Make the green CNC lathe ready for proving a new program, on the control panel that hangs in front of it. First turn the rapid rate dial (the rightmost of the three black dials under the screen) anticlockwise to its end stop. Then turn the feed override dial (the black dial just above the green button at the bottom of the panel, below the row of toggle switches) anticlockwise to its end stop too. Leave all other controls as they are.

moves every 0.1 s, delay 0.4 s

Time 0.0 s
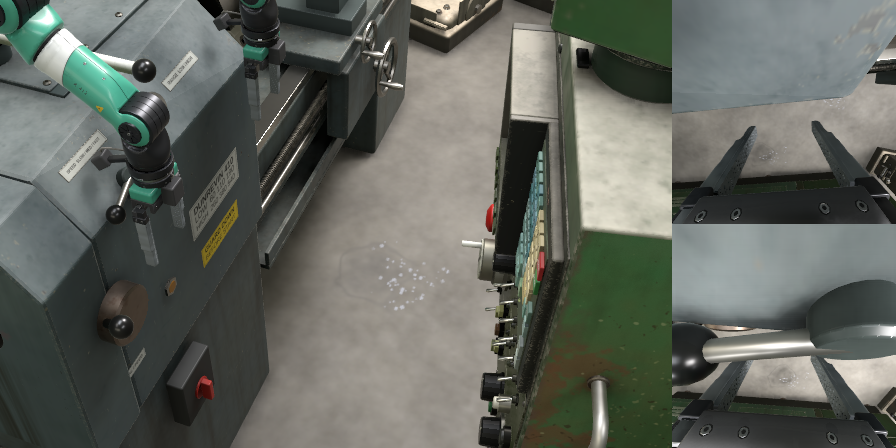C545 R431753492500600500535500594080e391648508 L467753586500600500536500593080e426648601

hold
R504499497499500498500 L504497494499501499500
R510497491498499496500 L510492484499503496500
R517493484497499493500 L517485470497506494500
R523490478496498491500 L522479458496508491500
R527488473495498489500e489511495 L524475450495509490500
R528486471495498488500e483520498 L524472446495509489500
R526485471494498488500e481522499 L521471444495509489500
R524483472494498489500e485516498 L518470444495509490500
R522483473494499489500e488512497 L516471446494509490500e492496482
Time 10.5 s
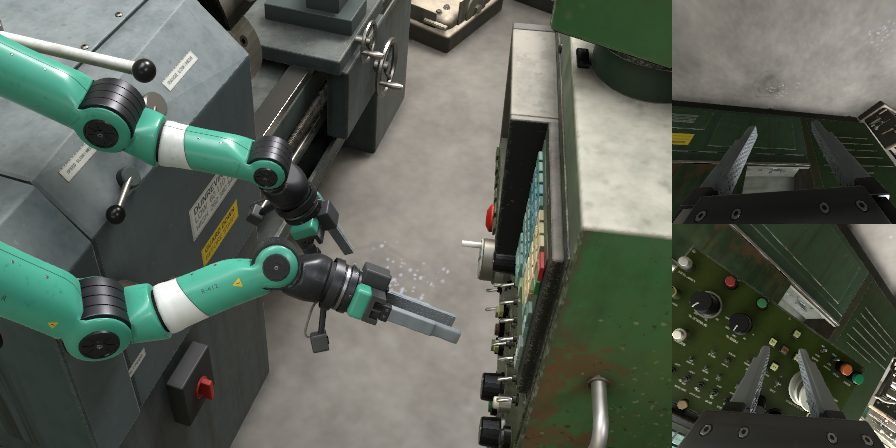C545 R540724429594529483501547588041e424713422 L505763487546589496511499599080e419690497

R531482500
R525493498
R518498497
R510500498
hold
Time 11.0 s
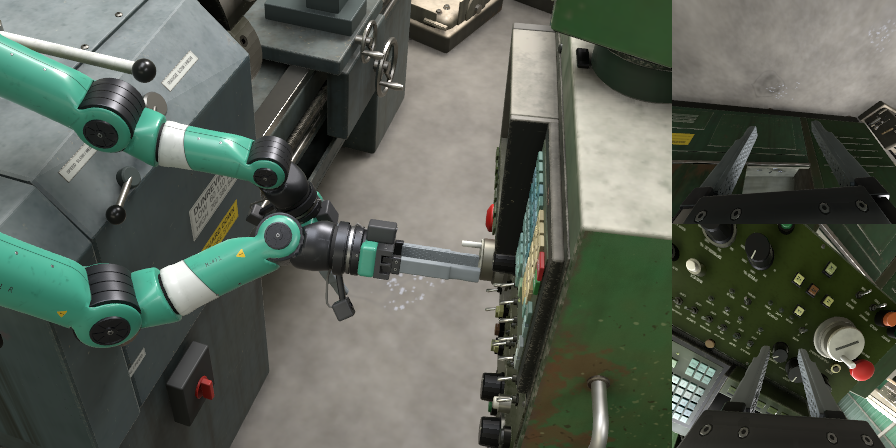C545 R547701433599502484513548587041e428709425 L505763487546589496511499599080e419690496

hold
hold
hold
R501499500500500500482
R501498499
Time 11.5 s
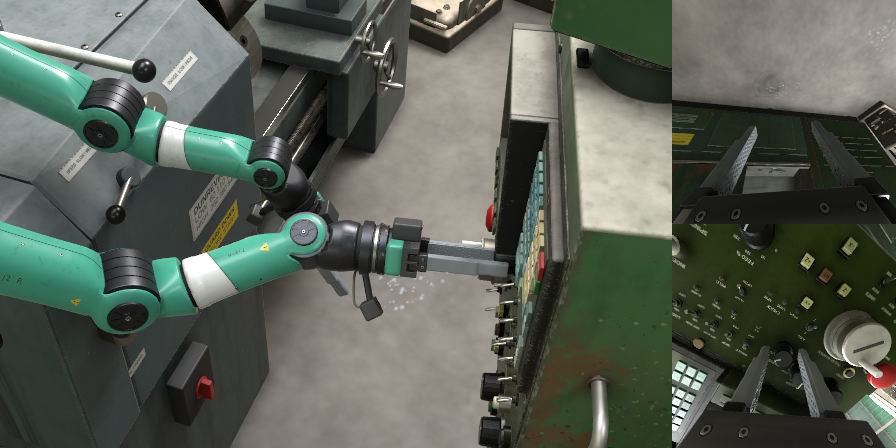C545 R554699433599500484514548587041e434703425 L505763487546589496511499599080e419690496

hold
R501499499498501501500
R501500500487500502500
R501500500473500504492
R500500500458500507500
R500500500447500508500
R500500500441500509500
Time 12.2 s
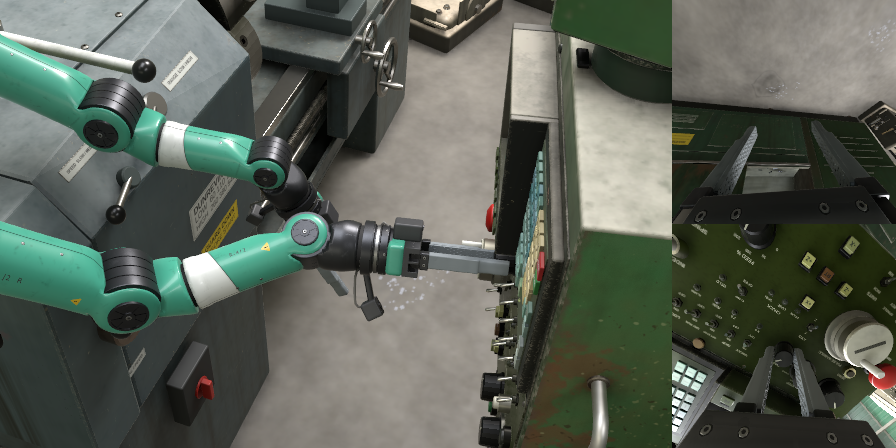C545 R554699433599500484514548587028e434703425 L505763487546589496511499599080e419690497

R501500500439500510500
R501500500438500510500
R501500500439500510500
R501500500442500509500
R501501501447500508500
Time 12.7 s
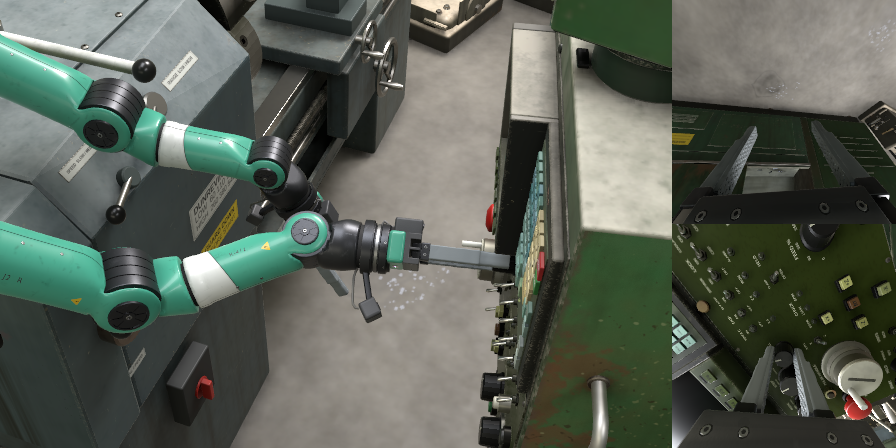C545 R554699432599500484508585552028e434703425 L505763487546589496511499599080e419690496

R501501501457500507500
R501501501468500505500
R500501500481500503500
hold
hold
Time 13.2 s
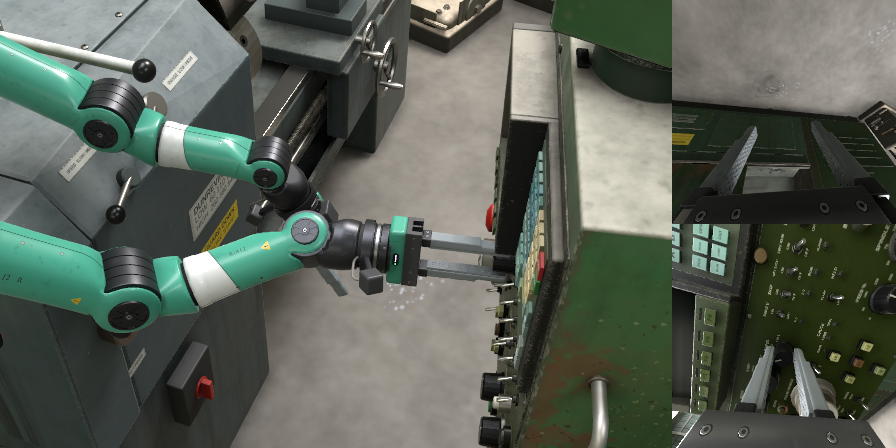C545 R554699432599500484496597476028e434703425 L505763487546589496511499599080e419690496

hold
hold
hold
R501501500498500500518
hold
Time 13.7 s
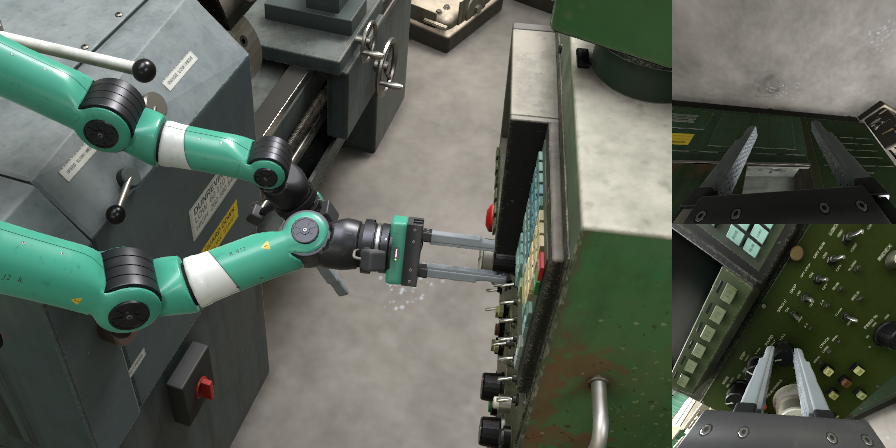C545 R554698433599500484492587451028e434703425 L505763487546589496511499599080e419690497

hold
hold
R495500501
R486500503
R477507498
R469517488
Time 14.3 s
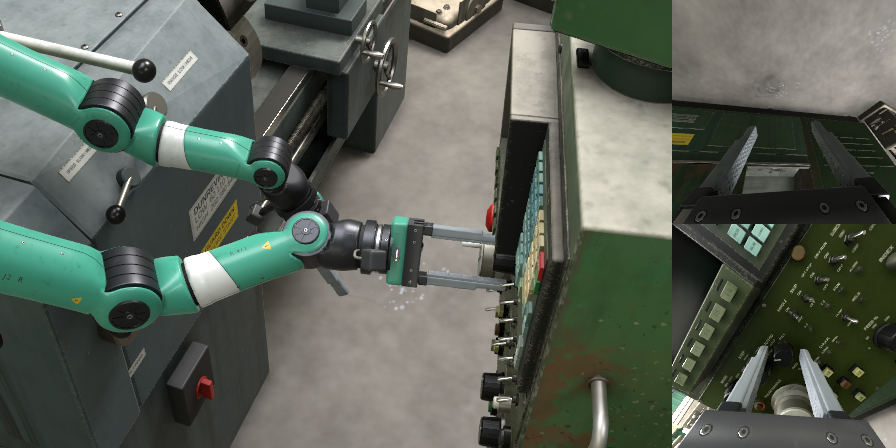C545 R554699432599500484492586449046e435703425 L505763487546589496511499599080e419690497

R470530475
R474540463500500500500
R483546456
R490549452
R497548452
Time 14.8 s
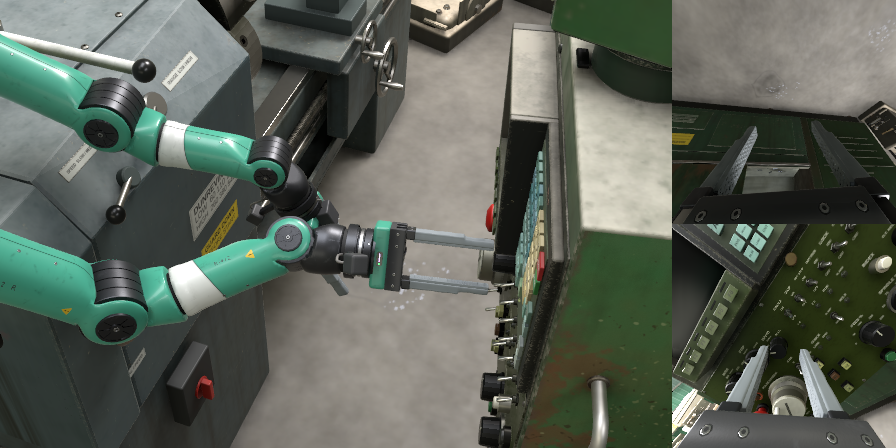C545 R547701431599500484492586449046e430708424 L505763487546589495511499599080e419690497

R504545454
R511538462
R519526474
R521515485
R519506493
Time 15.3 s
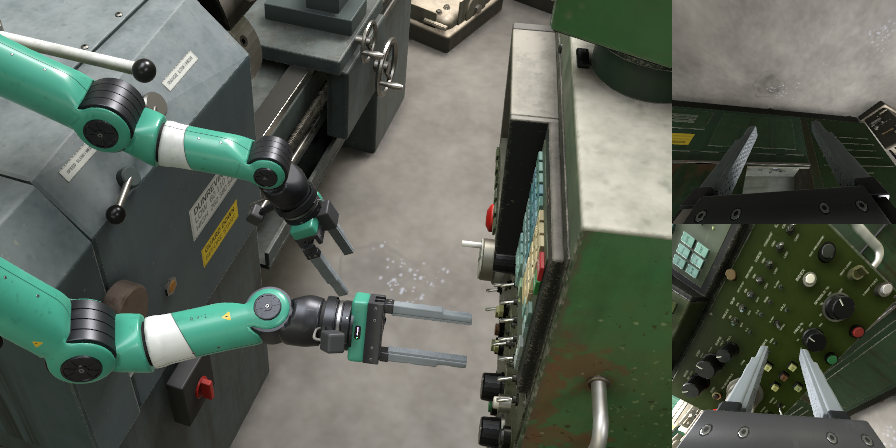C545 R542719414599499484492586449046e421716416 L505763487546589495511499599080e419690497

R513503497
R507501499
hold
hold
hold
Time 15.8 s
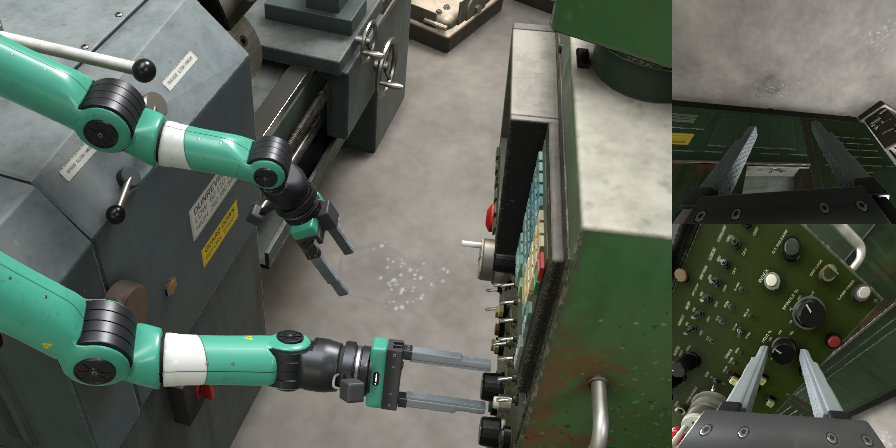C545 R548727406599500484492586449046e427712412 L505763487546589496511499599080e419690496

hold
R501500500500500500486
R501499501
hold
R501499501497500501500
R500500500485500503494
R500500500470500505500
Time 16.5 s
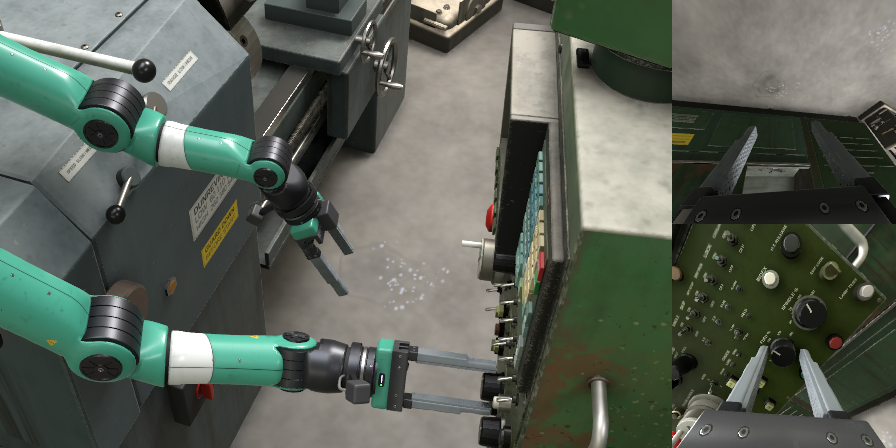C545 R549727405599500484492586449046e430710412 L505763487546589496511499599080e419690497

R500500500453500508493
R500500500441500510504
R500500500434500511500
R500500500432500511500
R500500500435500510500
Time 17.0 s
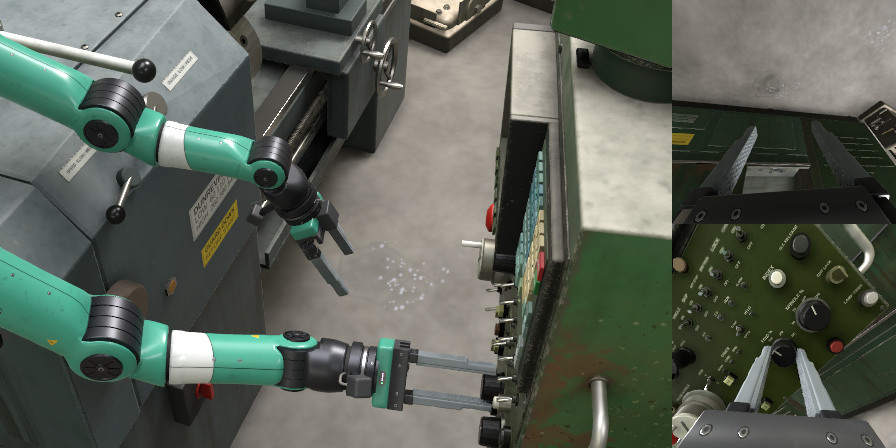C545 R550727405599500484490579440036e430710412 L505763487546589496511499599080e419690496

R500500500441500509500
R500500500452500508500
R500500500465500506500
R500500500479500504500
R500500500489500502500
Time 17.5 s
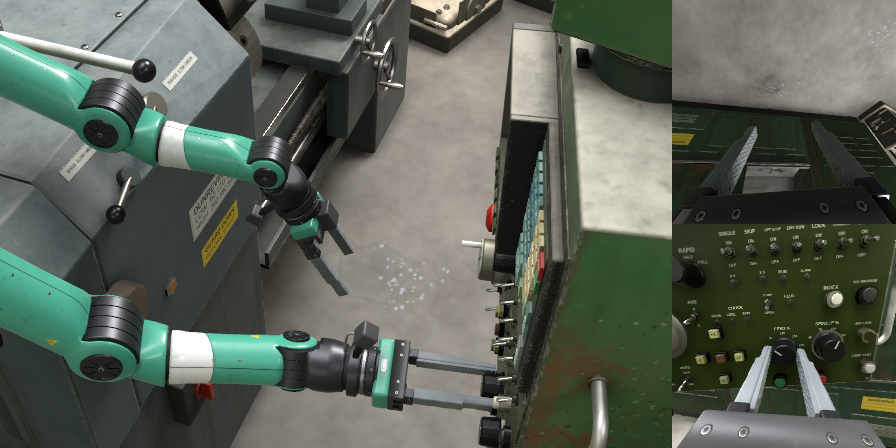C545 R550727405599500484484507402036e430710412 L505763487546589496511499599080e419690497

hold
hold
hold
R500500500499500500530
hold
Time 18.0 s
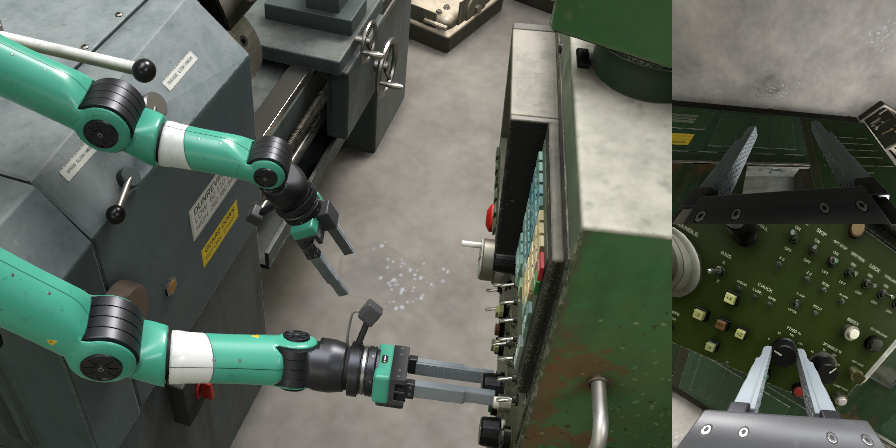C545 R550727405599500484485461409036e430710412 L505763487546589496511499599080e419690497

hold
hold
hold
hold
R499500501
R491500502
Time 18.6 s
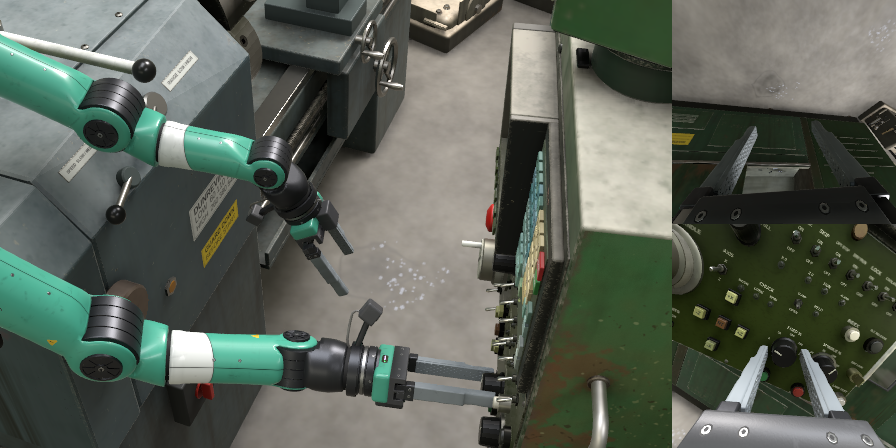C545 R550727405599500484485460410054e430710412 L505763487546589496511499599080e419690497

R480500503
R464500506
R451500508
R447500510
R449499509
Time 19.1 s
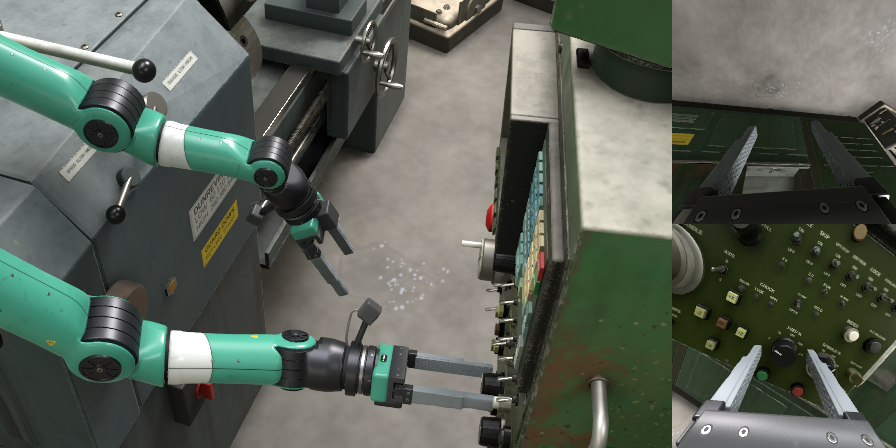C545 R549727406599500484485460410066e429710412 L505763487546589496511499599080e419690497

R457499507
R465498505
R477499502
hold
hold
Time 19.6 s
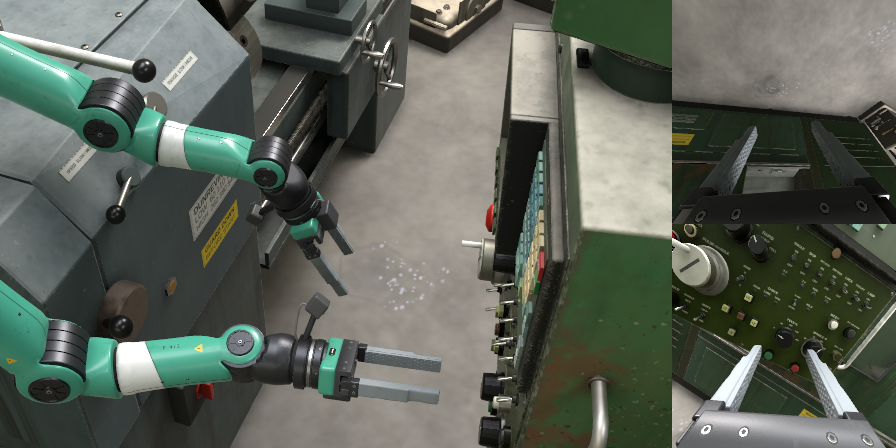C545 R531727409599500484486460410066e411722412 L505763487545589495511499599080e419690497

R499499500
hold
hold
hold
hold
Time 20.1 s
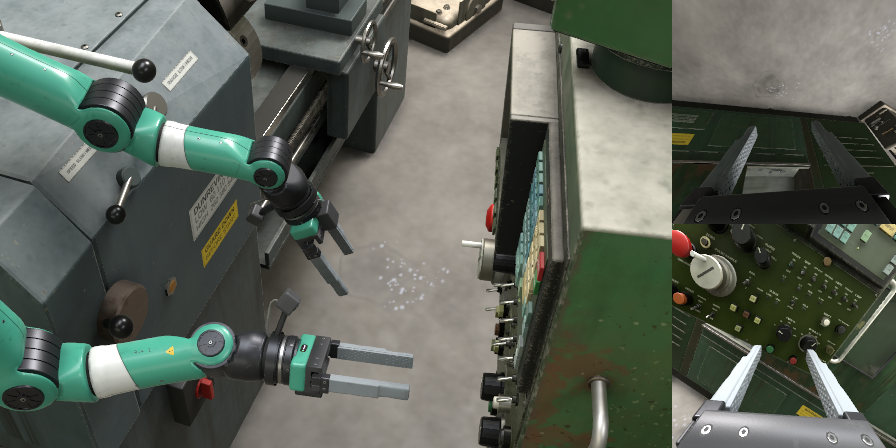C545 R524727410599500484485460410066e402725411 L505763487546589495511499599080e419690497

hold
hold
hold
hold
hold
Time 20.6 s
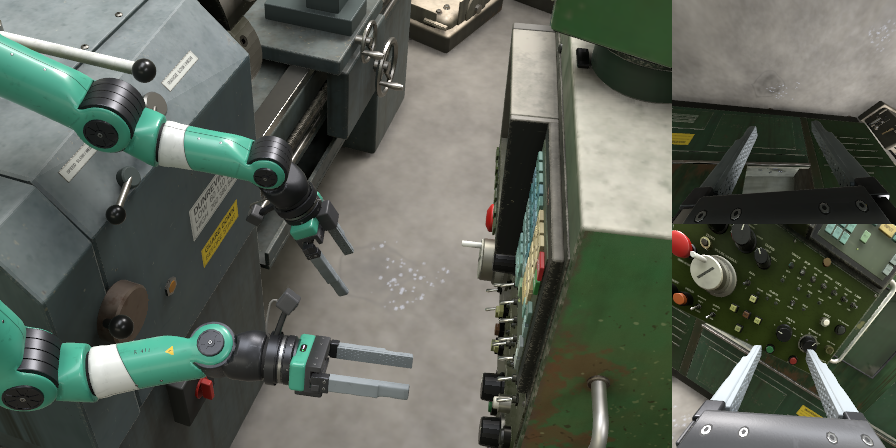C545 R524727410599500484485460410066e402725411 L505763487546589496511499599080e419690497

hold
hold
hold
hold
hold
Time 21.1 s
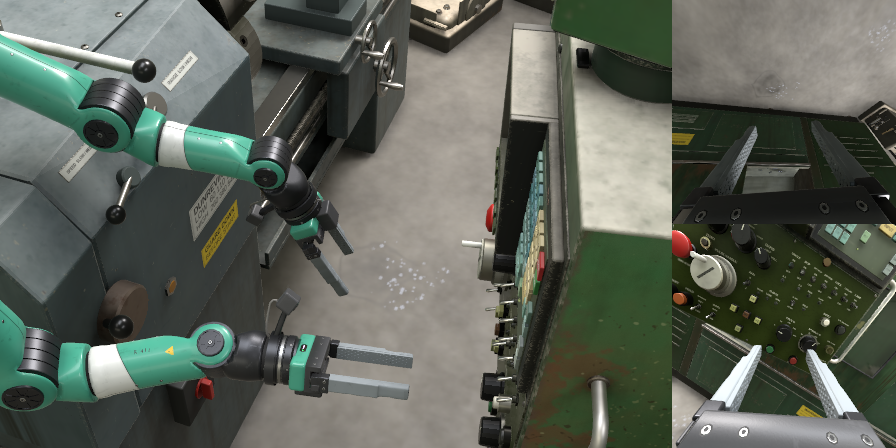C545 R524727410599500484485460410066e402725411 L505763487546589496511499599080e419690497

done
